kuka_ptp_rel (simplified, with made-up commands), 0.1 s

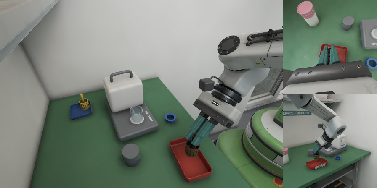R joints -71 79 132 132 -7 -73 77, 686 96 110, 65 17 -74, 26 -97 0, 10. Torso joints 513. Base. Camera 885 316 466, -21 -77 -60, -95 30 -5

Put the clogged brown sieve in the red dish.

PTP_REL {A1 0.33, A2 -0.06, A3 -0.14, A4 -0.24, A5 -0.12, A6 0.14, A7 0.12}
GRIP(0.0)
